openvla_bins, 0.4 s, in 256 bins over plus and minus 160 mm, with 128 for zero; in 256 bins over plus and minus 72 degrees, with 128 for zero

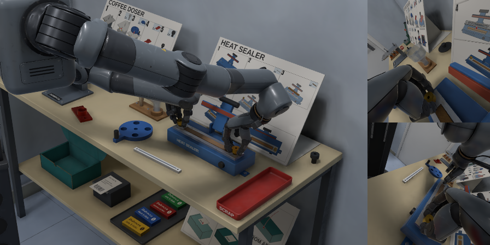R 157 79 1729, -2 87 49, -78 -32 53, 15, tips 21 32 123, 25 63 124, 6 65 125, -14 43 57. L -9 -6 1871, 0 86 50, 56 42 -72, 17, tips 17 -30 123, 25 -64 124, 6 -63 123, -14 -43 56. Base. Camera 1001, 2 -87 -50

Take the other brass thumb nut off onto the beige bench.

128 128 128 127 164 148 56 128 121 130 128 134 129 128 134 129 128 128 128 128 128 126 128 164 149 59 128 135 129 128 122 129 128 123 129 128 128 128 128 128 128
